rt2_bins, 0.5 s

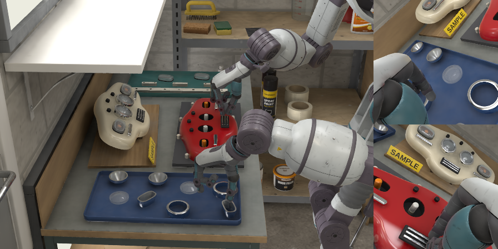R 428 -49 91, 0 0 -100, 100 1 0, 0, tips 22 48 153, 25 66 156, 8 54 93. L 457 386 68, -1 0 -100, -90 43 1, 41, tips 22 -16 153, 21 -100 155, 8 -54 93. Base. Camera 451 1592 925, 6 -88 -48, -100 -6 -1

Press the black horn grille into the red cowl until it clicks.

0 129 138 114 128 130 128 255 128 130 127 128 125 127 128 127 125 128 128 128 128 128 128 166 128 128 128 128 128 128 128 128 128 128 128 128
